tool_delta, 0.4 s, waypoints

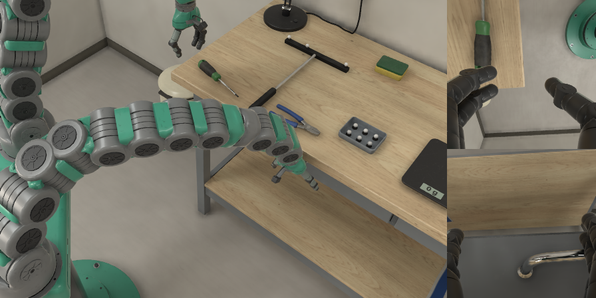R 245 1200 947, 25 92 30, -77 0 64, 126, tips 0 -75 146, 12 74 147, -12 75 146. L -96 942 1241, 0 100 0, -74 0 -68, 53, tips 0 35 146, 12 -35 146, -12 -34 146. Camera 1236, 1 75 66, 100 -2 0

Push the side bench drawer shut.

R508500497500499500500t500500500i500500500m500499500 L500500500500499500501t500500500i500500500m500500500
